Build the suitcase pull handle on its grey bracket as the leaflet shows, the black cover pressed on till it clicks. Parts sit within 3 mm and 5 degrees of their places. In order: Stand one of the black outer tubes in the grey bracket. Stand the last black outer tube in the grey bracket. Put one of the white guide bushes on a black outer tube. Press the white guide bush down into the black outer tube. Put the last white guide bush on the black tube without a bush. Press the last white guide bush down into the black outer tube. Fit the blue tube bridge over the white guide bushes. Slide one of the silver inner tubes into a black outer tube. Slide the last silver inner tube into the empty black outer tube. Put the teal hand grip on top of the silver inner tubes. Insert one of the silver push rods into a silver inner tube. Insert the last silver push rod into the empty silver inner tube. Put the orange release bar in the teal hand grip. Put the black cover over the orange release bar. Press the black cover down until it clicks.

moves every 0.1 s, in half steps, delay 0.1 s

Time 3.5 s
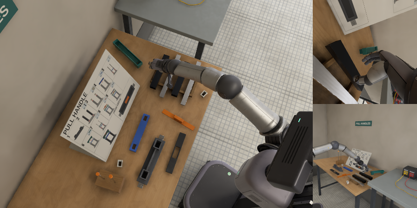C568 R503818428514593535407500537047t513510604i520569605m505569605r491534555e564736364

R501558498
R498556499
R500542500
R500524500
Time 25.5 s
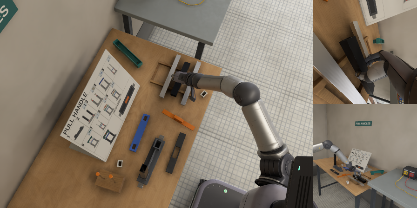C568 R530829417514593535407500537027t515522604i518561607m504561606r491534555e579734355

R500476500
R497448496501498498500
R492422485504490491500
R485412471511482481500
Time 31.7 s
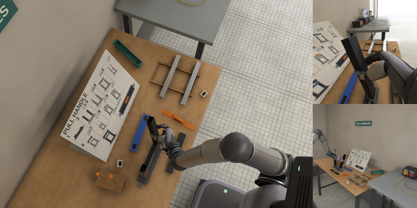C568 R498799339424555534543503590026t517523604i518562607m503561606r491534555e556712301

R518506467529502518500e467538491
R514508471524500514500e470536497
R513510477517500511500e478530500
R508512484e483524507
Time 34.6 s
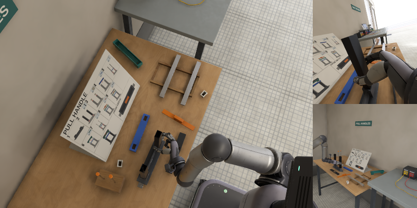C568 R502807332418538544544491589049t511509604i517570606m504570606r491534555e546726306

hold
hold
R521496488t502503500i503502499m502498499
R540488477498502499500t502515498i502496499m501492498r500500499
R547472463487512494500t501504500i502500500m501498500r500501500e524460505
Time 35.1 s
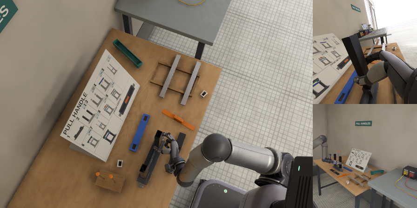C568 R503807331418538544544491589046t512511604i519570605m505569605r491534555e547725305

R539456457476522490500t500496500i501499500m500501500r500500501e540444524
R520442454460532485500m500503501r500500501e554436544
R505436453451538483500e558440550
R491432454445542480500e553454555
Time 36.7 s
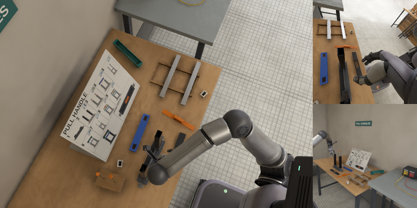C568 R505778311465589529590523536046t512510604i520568605m505568605r492534556e560714321

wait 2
R500500500 B503498502
B511493508
B522486517
B534478525
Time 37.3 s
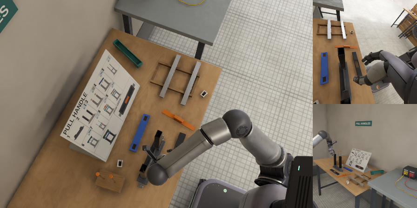C568 R503778311465589529590524538046t512510604i520568605m505568605r492534556e556714324

B544472532
B551468538
B555466541
B556465542
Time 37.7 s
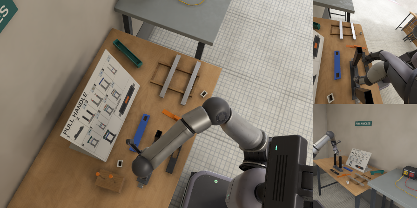C568 R485778319462589525586524546046t512510604i520568605m505568605r492534556e536714338

B554466541
B549469538
B542473533
B533479525
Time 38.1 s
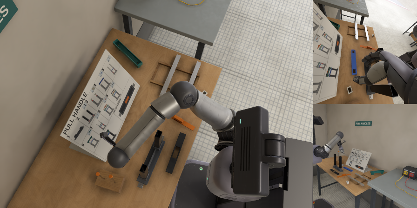C568 R464778326460589520580523555046t512510604i520568605m505568605r492534556e513714349

B522486517
B510494508
hold
hold
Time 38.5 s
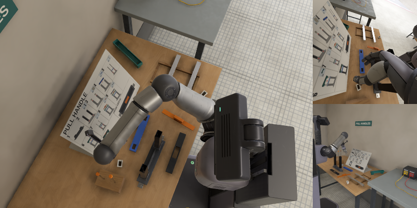C568 R455778327459589519578523558046t512510604i520568605m505568605r492534556e506714352

hold
hold
hold
hold
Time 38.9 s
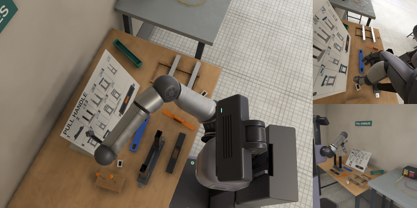C568 R456778327459589519578523558046t512510604i520568605m505568605r492534556e506714352

R501518494497508496500t501501500
R502536487493516492500t501508500i499496500m500496499r500500499
R501560480486526487500t500502500i500499500m500499500
R501574476484532483500t501510499i500495500m500495499r500500499
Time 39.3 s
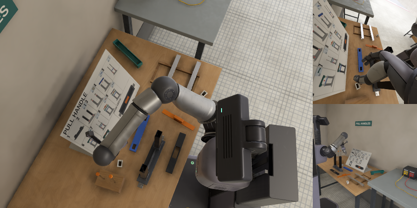C568 R456783325464591518583522552040t513514604i520566605m505566605r492534555e503717351

R501584474482536482500t500498500i500501500m501500500r500500501
R501586474483536481500i500501500m500501500r500500501
R501586474481538480500
R501586474481538480500
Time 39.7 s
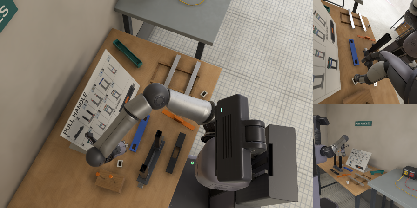C568 R457797321478596515594517531041t513513604i520566605m505566605r492534556e496727349

R501586474480538481500
R501586474482536482500
R503584475482536482500
R503580475484534483500
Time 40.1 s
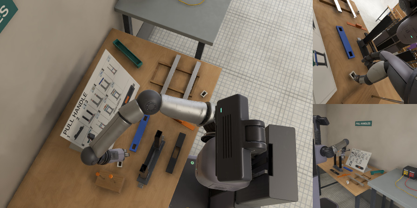C568 R457812316492599507599508507042t513512604i520566605m505567605r492534556e491739348

R503566479485528486500
R501550485489520490500
R500530491494514495500
R501516494
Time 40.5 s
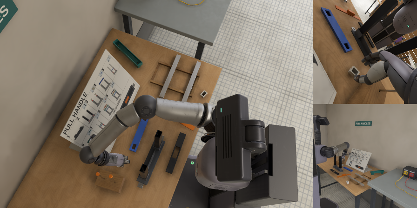C568 R458822313499600501600501493042t513512604i520566605m505567605r492534556e489748348

R501506498498504499500
R503502499498500499500
hold
hold
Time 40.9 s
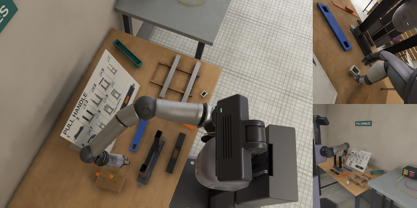C568 R458822313500600500600500492042t513512604i520566605m505567605r492534556e489748348

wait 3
R501518498500498500500
R503534499500494500500
R503546499
R500542500
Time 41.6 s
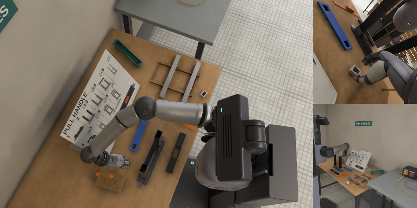C568 R458826313500600500600500493042t513512604i520566605m505567605r492534556e489751347

R500530500
R501516498
hold
hold
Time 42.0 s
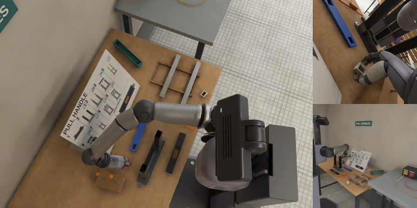C568 R458830313500600500600500494042t513512604i520566605m505567605r492534556e488753347

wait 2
Rt501505500i498495500m498493500
Rt502515501i498488501m498486501
Rm499487500
Rt501510500i499488500
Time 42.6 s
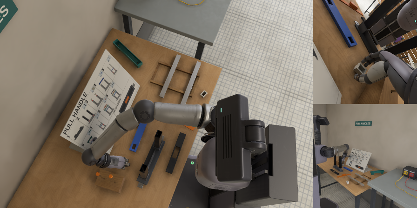C568 R458830313500600500600500494025t514521605i518559606m503557606r492534556e488753347

Rt500505499
Rt500508498i499490498m500495499
Rt500512496m500494498
Rt501515495m501493498
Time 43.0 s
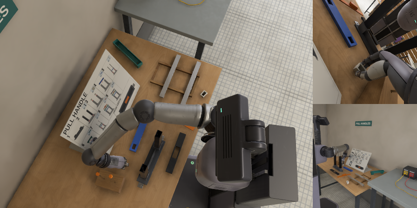C568 R458830313500600500600500494018t514523605i517553607m503553606r492534556e488753347

Rt501519494
Rt501522492m501493497
Rt501524491
hold
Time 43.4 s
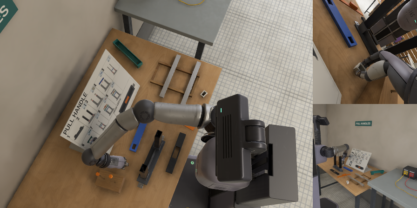C568 R458830313500600500600500494017t514525605i517555607m504553606r492534556e488753347

hold
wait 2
R502502501
hold
hold
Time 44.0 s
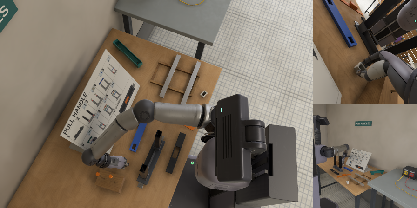C568 R458830313500600500600500494016t515526604i517556607m504555606r492534556e488753347

hold
R504478502
R507454503e507472523
R519428511498504495500e512456539
R531416519496508489500
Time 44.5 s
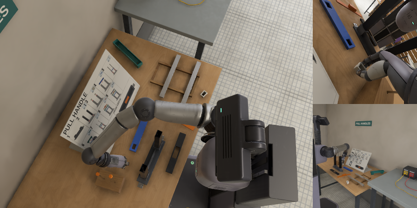C568 R459824313501600500600499494016t515527604i517556607m504555606r492534556e489749350

R546406529493512483500
R556398536493514479500
R563394540492516476500
R565392540492516476500
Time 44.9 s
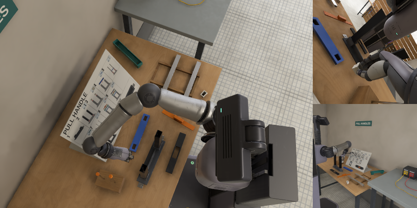C568 R468807319511599495598488486011t514532603i517554607m504556607r492534556e494739361

R567394541492516476500t496493503m499494497
R567394541490516475500t495489504m499492497
R570396539489516477500t494482504m499492496
R574398536485518480500t496487501
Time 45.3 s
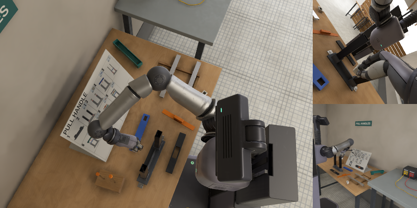C568 R480789326524596487594474478015t510521606i517546605m503550605r492534556e503731374

R583408527477518487500t499498500
R587420522472518493500t502508499
R582436529475508497500t503511498m500499500
R554460526t502509498
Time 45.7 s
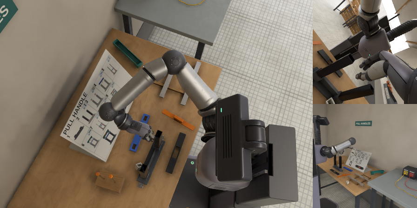C568 R494774330526592472590466473012t510523606i517546605m502549603r492534556e518728388

R525482517494496499500
hold
hold
R501500498500500500500
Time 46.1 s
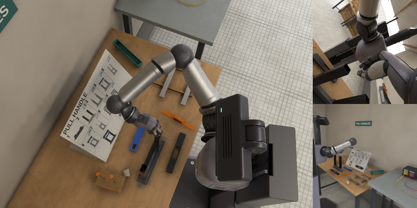C568 R497772332527591470591465476007t511527605i517546605m502548603r492534556e521728391

hold
hold
R475494488508502506500t501495500i503510501m502507502
R448488475514504511500t501487500i503518501m502516502
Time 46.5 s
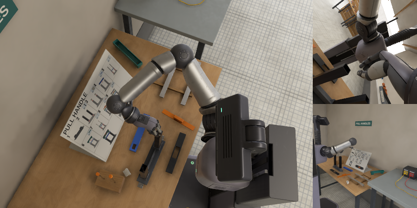C568 R497772332526592470591466475010t511527604i517548605m503550604r492534556e521727390

R414486458524508519500t501484500i502520500m502518501
R395492447529510523500
R390518447530510526500m501506500
R397550450528508525500
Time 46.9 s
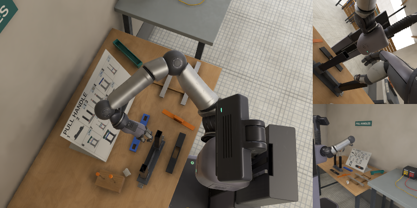C568 R480770325514598484592481467043t512512605i519567605m505567605r492534556e511723377

R417586460523508520500
R435612469519506516500
R453626477514504511500
R464626483511502510500
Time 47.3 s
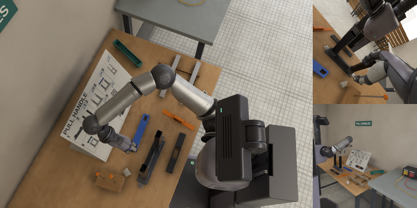C568 R467787319504600496592494462045t512511604i519568605m505568605r492534556e502727367

R473606487507502508500
R480580490505502507500
R488550492
R494528495
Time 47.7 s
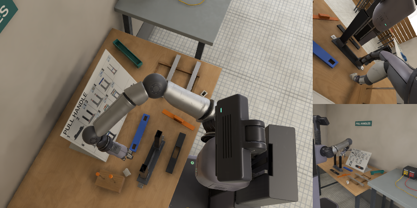C568 R463802318501600500592499461045t512511604i519568605m505568605r492534556e497734363

hold
hold
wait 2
R503508495495508506500t500498500i500502500m500502500
R506518487488516512500
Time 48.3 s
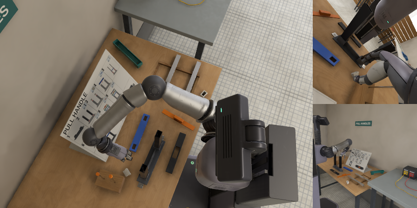C568 R463804317500600500592500461045t512511604i519568605m505568605r492534556e497734363

R511532481476526522500
R514542476467532526500
R517548470463536531500
R516550468460540532500
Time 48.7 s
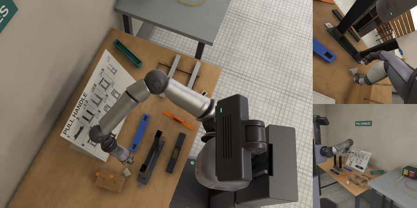C568 R464809314487598487585504447048t512509604i520570605m505570605r492534556e501735373

R517550466459540534500
R517550466459540534500
R516546468462538533500
R514542471466534528500
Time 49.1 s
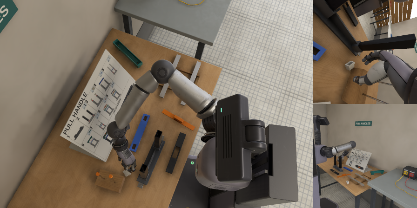C568 R466817307463588470569504428048t512509604i520570605m505570605r492534556e507742384

R509532478474526521500
R505524485481518515500
R503514490489510508500
R503508495
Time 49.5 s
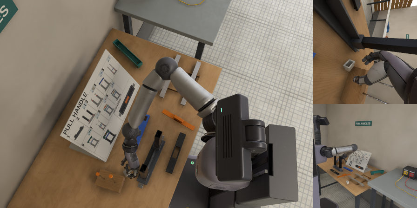C568 R467822304448578465557501418048t512509604i520570605m505570605r492534556e510749389

hold
R501502498499500502500
hold
hold
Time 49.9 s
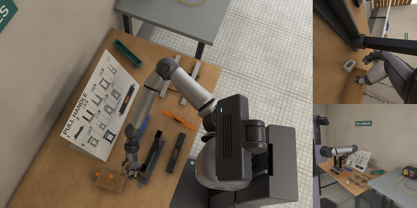C568 R467823303447577464556500417048t512509604i520570605m505570605r492534556e510749390

hold
R500518500502502501500
R500534500
R500546500504502502500
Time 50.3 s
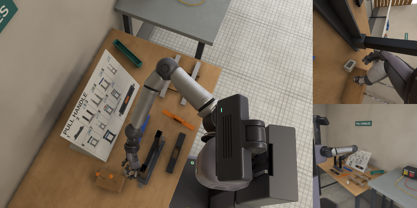C568 R467825303446577465555501417048t512509604i520570605m505570605r492534556e509750389

R501544498
R501532498
R501520498
hold
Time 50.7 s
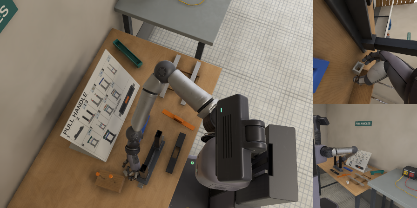C568 R467831303446577466555502417048t512509604i520570605m505570605r492534556e508754389

hold
hold
Rt504506500i498494500
R500500500t504512500i498488500
hold
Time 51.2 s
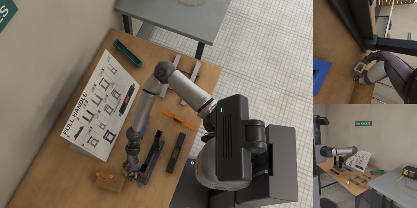C568 R467832303446577466555502417040t515514605i518564605m505570605r492534556e508754388

hold
Ri500497500
Rt501506500i500494500
Rt501508499i500492500
Rt501509499i500491499
Rt501510498i499489498
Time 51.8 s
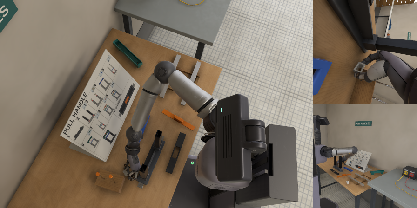C568 R467831303446577466555502417033t516519605i518559606m505570605r492534556e508754389

Rt501512497i499488497
hold
hold
R500484500498504495500
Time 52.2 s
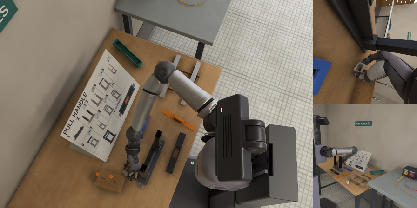C568 R467831303446577466555502417033t516519605i517559606m505570605r492534556e508754389

R499468502500510487500
R497462505499520470500
R496472509499530455500
R492484512498538444500
